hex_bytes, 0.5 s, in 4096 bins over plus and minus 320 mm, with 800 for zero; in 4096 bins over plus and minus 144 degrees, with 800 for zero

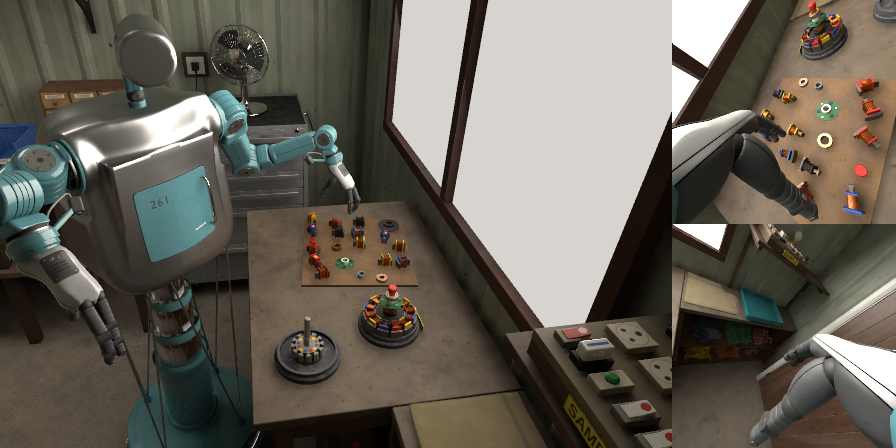R -344 523 513, 0 100 0, 79 0 -62, 96, tips 15 -12 123, 21 106 124, 4 106 125. L 23 806 1399, -21 97 11, -86 -24 44, 96, tips 15 11 123, 24 -102 125, 6 -105 125. Base. Camera 960, 1 54 84, 100 -2 0

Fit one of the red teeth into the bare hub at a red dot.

8008008008008008000008008008008008008008008008006C08279B47F08087D57318017708067FD880802800884800800800800
